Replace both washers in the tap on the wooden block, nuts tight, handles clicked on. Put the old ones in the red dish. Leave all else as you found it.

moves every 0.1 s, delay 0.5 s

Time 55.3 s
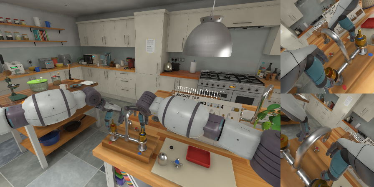C523 R503620411500600500511500599066t522515653i530601655m506602654e588567308 L458618415499600500433499426069t523489653i530399654m506399654e357564320 E523522

R491496473e508503496 Lt499502500
R505499474 Lt500508500
R515502481 L502500500t500509500
R519504487t497500500 Lt500506500
R516504489
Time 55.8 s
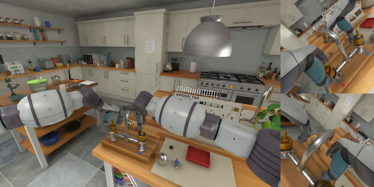C523 R496619407499600500511500599066t522515653i530601655m506602654e586566308 L455618411500600500433500426057t522476653i530399654m506399654e353562315 E523522

R509503484t493505500 Lt500502500
R501502481500502499500t494507500 L500501501500502500500
R498501487500507499500t498504500 L500500500500508500500
R498500495499513500500t501502500i500498500m500498500 L499500500500513500500t500497500i500503500m500502500
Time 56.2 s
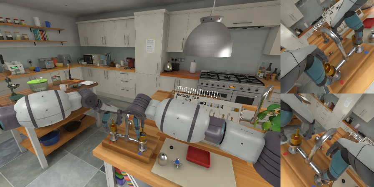C523 R497618399499600501511499599068t526513653i530601655m506602654e591568306 L455618411500600500433500426063t521482653i530399654m506399654e353562316 E523522

R499500500499516500500t502504500i500495500m500495500 L499500500500516500500t500495500i500505500m500505500
R499501501499517500500t502504500 L499501500499516500500t500495500i500505500
R499500501500516499500t501504500i500495500m500495500 L500500501499516500500t500496500i500505500m500505500
R500500501500514499500t501504500i500495500m500495500 L501500501500514499500t500496500i500505500m500505500
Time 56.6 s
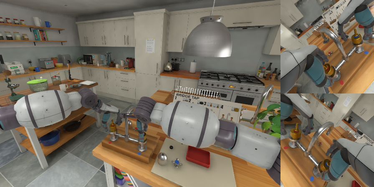C523 R501619392500600501512499599067t520515653i530601655m506602654e596568303 L455618411500600500432500427066t521485653i530399654m506399654e353562315 E523522

R500500500500508499500t500504500i500495500m500495500e491503503 L501500500500508500500t500496500i500505500m500505500
Rt500504500i500495500m500495500 Lt500496500i500504500m500505500
Rt500504500i500495500m499495500 Lt500496500i500504500m500505500
Rt500504500i500495500m499495500 Lt500496500i500504500m500505500
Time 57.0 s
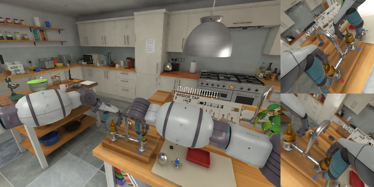C523 R500619391499600500532500595059t521518653i530597655m506598654e592569305 L455618410500600500418500443058t521481653i530403654m506403654e354563316 E523522

Rt500504500i500495500m500495500 Lt500496500i500504500m500505500
Rt500504500i500495500m500495500 Lt500496500i500504500m500505500
Rt500505500i500494500m500495500 Lt500495500i500499500m500505500
Rt500500499i499500500m500495500 Lt500495500m500505500
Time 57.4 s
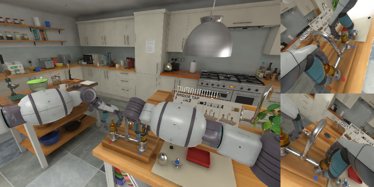C523 R501619391500600500544500590048t521523653i530591655m506592654e588569307 L455618411500600500411500454048t522477653i530409654m506409654e356564318 E523522

Rm500495500 Lt500498500i500502500m500501500
Rt501508498i500493498m500499499 Lt500489497i499509498m500503498
Rt501518497i500487497m500497498 Lt501479494i499514497m501506497
Rt501521496i500485496m501495498 Lt502475493i499516496m501508497
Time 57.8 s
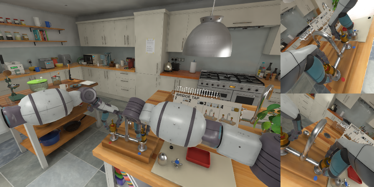C523 R501619391500600500544500590038t521527653i530586655m506585654e588569307 L455618411500600500411500454038t522472653i530413654m506415654e355564318 E523522

Rt501519496
Lt502476493i500517496m500509497
Rt502519496m500494498
Li500516496
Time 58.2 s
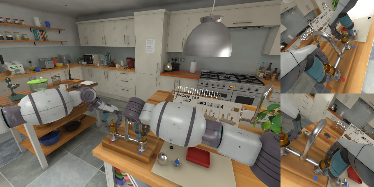C523 R501619391500600500544500590036t521528653i530585655m505582655e588569307 L455618411500600500411500454035t522470654i530414654m506417655e355564318 E523522

Lt501484496i499511497m500506498
Rt502520495i499485496
R500499500
Rt502521495i499484496 L499501500m501506498
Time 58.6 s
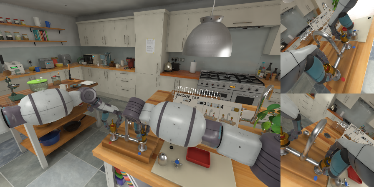C523 R500619391500600500544500590033t521530653i530584655m506582654e588569307 L455618411500600500411500454032t522469653i530414654m506417654e355564318 E523522

Rt502522495m501493498
Rm501493497
Rt502523494i500483495
Rm500493497
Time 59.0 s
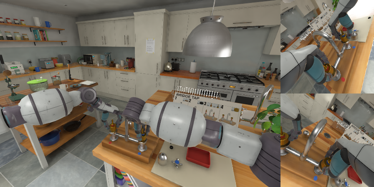C523 R500619391500600500544500590033t521530653i530584655m506582654e588569307 L455618411500600500411500454033t522469653i530414654m505417654e355564318 E523522

R499499500500495500500t502524494i499482495 L500500500500495500500
R499498500500489500500 L501499500500489500500t500483496i500512498
R499498500500484500500t503525493m501492497 L501499499500484500500
R500498500500481501500 L501498499500482500500t501480495i500514497m500507498
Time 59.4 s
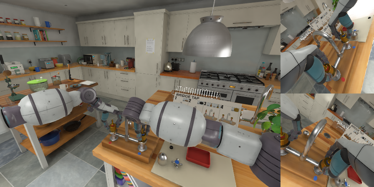C523 R500619391500600500544500590033t521530653i530584655m506582654e588569307 L455618411500600500411500454033t522469653i530414654m506417654e355564318 E523522

R500498500500480501500 L501498500500481500500t501477494i500515496m500508497
R501498499500481501500 L501498500501481500500t501476493i499517495m500509497
R500498499500483501500 L501498500501483500500m501509497e497494498
R500499500500486501500 L500498500500485500500t502476493i499516496
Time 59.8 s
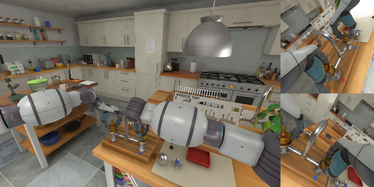C523 R500619391501600500537500593033t521530653i530583655m505582654e590569306 L455618411500600500415500447033t522469653i530414654m506417654e355564317 E523522

R500499500500491500500 L500498501500491500500
R500498500500496500500 L500499500500496500500
Lt502476494
Lt501483496i500511497m500506498
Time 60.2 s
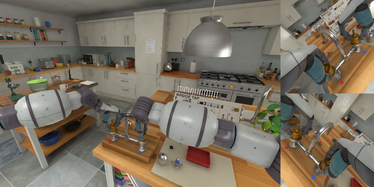C523 R500618391501600500511500599033t522530653i530584655m506582654e596567304 L456618411500600500432500426032t521469653i530415654m505417654e353563316 E523522

hold
R501494500 L500493500
R501487500 L500483500
R500476500 L501468500
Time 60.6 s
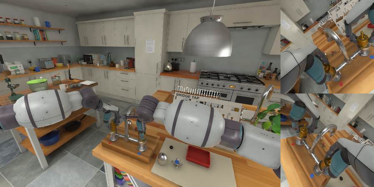C523 R500617390501600500497500600033t522530653i530584655m506582654e599567302 L455616411500600500444500417032t521469653i530414654m506417654e353561315 E523522

R499468499 L501457500t502481495i499512497m501507498
R500465501500499500500 L502456503500502500500t502478495i499514497m501508498
R503466505500498500500e500485501 L503465507500504500500t502476493i499516496m501509497
R505473510499496500500 L505479512500509500500t502475493
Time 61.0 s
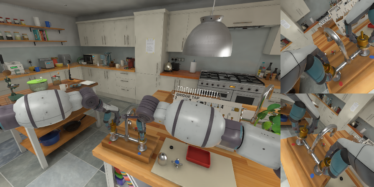C523 R500616390500600500497500600033t522530653i530584655m506582654e599566302 L455616410500600500444500417033t521469653i530414654m505417654e353561315 E523522

R507479515499493500500 L506489514500514500500
R509487520500489500500 L506496516500518500500
R511495523501486501500 L506499517500519500500
R512501524500485501500 L508501518500520500500
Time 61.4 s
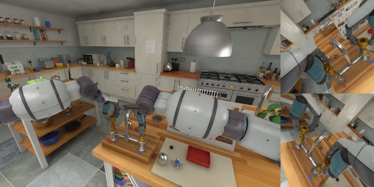C523 R500604390500600500496500600033t522530653i530584655m506582654e600560303 L456601411500600500443500418033t521469653i530414654m506417654e354559316 E523522

R513505523500485501500 L508502518500519500500
R510514519500488500500 L507503517500519500500
R507526513501493500500 L505506515500519500500e520504517
R503536507t501525493 L505516512500514501500
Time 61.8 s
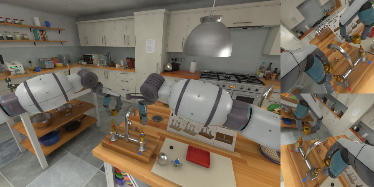C523 R503595396501600500486500599033t522530653i530584655m506582654e600556303 L458595416500600500429500430032t521469653i530414654m506417654e358559321 E523522

R502541504 L504526510500507501500
R501543502 L503539506
R500545500 L501549503
R500544499 L499556500e498515496
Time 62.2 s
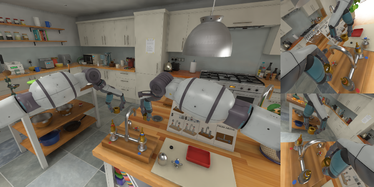C523 R507598405500600499467501594033t522530653i530584655m506582654e600558303 L461595423500600500412500452032t521469653i530414654m506417654e366562329 E523522

R500541500 L499556499e499515496
R500535500 L499550499e500514496
R499528500 L500542499e501513498
R500523499 L499531500
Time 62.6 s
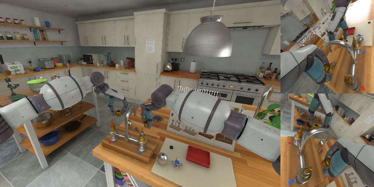C523 R508614408500600500464500593033t521530653i530584655m506582654e599566302 L463605428500600499407500464032t521469653i530414654m506417654e371566333 E523522

R500518499 L500522499
R500508500 L500510500
R500503500
hold
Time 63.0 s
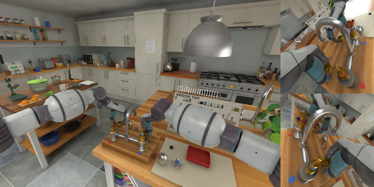C523 R508631407500600500465500593033t521530653i530584655m506582654e599575301 L463628428500600499407499464032t521469653i530414654m506417654e371573331 E523522

hold
R500503500
R500505500
hold
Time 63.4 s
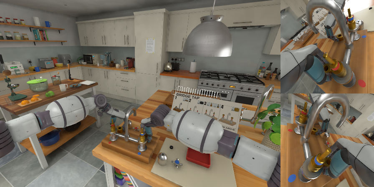C523 R508638407500600500465500594032t521530653i530584655m506582654e598579300 L462637428500600500407500464032t521469653i530415654m506418654e372576331 E523522

hold
R500502501t501512498i500490498m500496499 L501502500500501500500t501488497i500508498m500504498
R500500500t500499500i500499500m500499500 L501500500t501500500i500501500m500501500
Ri500501500m500501500 L500500500t500501500i500499500m500499500
hold
Rt500500499i500501500m500501500 Lt499500500i500499500m500499500
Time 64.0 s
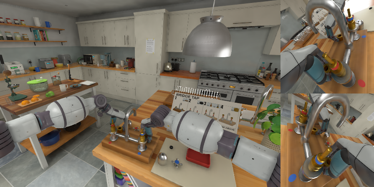C523 R508638408500600500465500594032t521531653i530584655m506582654e598579301 L462637428500600500407500464032t521469653i530415654m506418654e372576331 E523522

R500498500i500501500m500501500 L500498500t500501500i500499500m500499500
R500491501t500496500i500505500m500506500 L500491500t500504500i500495500m500494500
R500480501t500492501i499510500m500511500 L500480500t500507500i500492500m500490500
R499465500t501493501i500507500m500508500 L500465499i500494500m500492500
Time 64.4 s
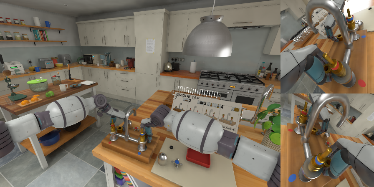C523 R508638407500600500465500594036t521528653i530585655m506583654e598579300 L462637427500600500406500465036t521471653i530413655m506416654e371576331 E523522

R499457498t501497500e501480503 L500457498t500503500i500499500
R498459498t500501500i500499499e501482503 L500458498
R498468499t500502500 L500468499
R499484500 L501485500
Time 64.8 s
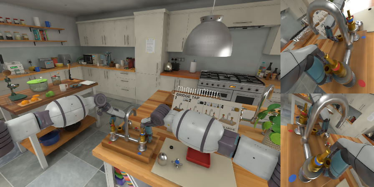C523 R508636407500600500465500594042t521526653i530589655m506587654e598578300 L462634427500600500406500465042t521473653i530410655m505412654e371575330 E523522

hold
L500500501
hold
R500499500
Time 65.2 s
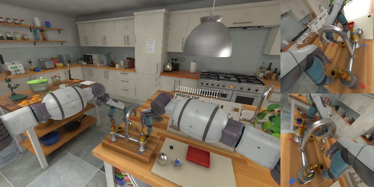C523 R507618407500600500465500594051t521522653i530593654m506593654e599570302 L462617427500600501406500465051t521478653i530407655m505406654e370570332 E523522

hold
R500500500
R500500500
hold
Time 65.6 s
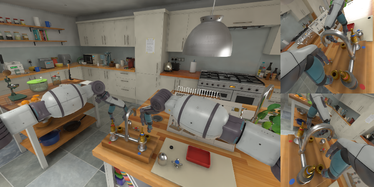C523 R507617407500600500465500594050t521523653i530593654m506593654e599568302 L462616427500600500406500465051t521478653i530407655m505406654e370569331 E523522

hold
hold
R500486500t500503500i500498500m500497500 L500486500t500496500i500503500m500503500
R500472500t500505500i500496500m500495500 L500472500t500494500i500505500m500505500e501488503
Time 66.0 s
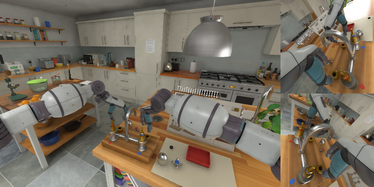C523 R507617407500600500465500594050t521523653i530593654m506593654e599568302 L462615427500600500406500465051t521478653i530407655m505406654e370569331 E523522

R499459498 L500459498i500505500m500505500
R498460493t500504500i500496500m500495500 L498460494500499500500t500496500i500505500m500505500
R496470489500506500500t500504500i500496500m500496500 L496471489499493500500t500501500i500501500m501500500
R494482486500513500500t500499500i500501500m500501500 L494482486499487500500t501496499i500503499m500501499
R491492482499517500500t500505499i500498500m500499500 L491492482500483500500t500499500i500501500m500501500
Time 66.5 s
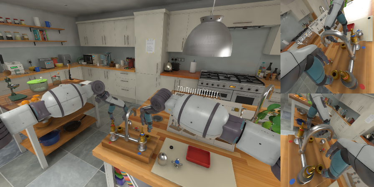C523 R507615407500600500465500594049t521523653i530592654m506593654e599568302 L462614427500600500406500465049t521477653i530408655m505407654e370569331 E523522

R489495479499519500500t500501500i500500501 L490496479500482500500m500501500
R489498478500520500500t500502500i500499500m500499500 L490499477500481500500t500494499i500504500m500502500
R489502478500519499500t500508499i500495499m500497499 L492502478500481500500t500500501i500501500m500501500
R492509481500515499500t499500500i500498500m500499500e492504504 L493509481500484500500t500497500i500502500
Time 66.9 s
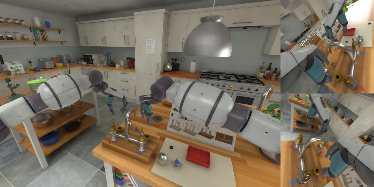C523 R507600405500600501467499595038t522529653i530587654m506586654e600559303 L462599425500600500408500461038t521472653i530413655m506413654e369564331 E523522

R493517486499511499500t500499500 L494517486500489500500t500502500i500498500m500501500
R495531492499506500500 L496531492500494500500t500501500
R497538497t500500501i500499500m500499500 L499538497t500499500i500501500
R500535499t500504500i500495500m500495500 L500536499t500496500i500504500m500504500
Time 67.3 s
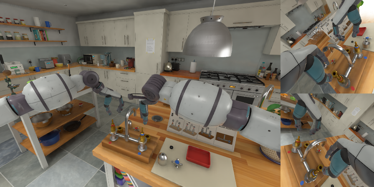C523 R503597397499600500493500600036t522531653i530587655m506586654e600556303 L458597417500600500421500439035t521470653i530415654m506413654e359561323 E523522

R500524500i500495500 L500524500e499500499
R500511500t500505500i500495500m500495500 L499511500t500496500i500504500m500504500e499498499
Rt500504500i500494500m500495500 L499503499t500497500i500504500m500504500
Rt500504500i500495500m500495500 Lt500497500i500504500m500504500
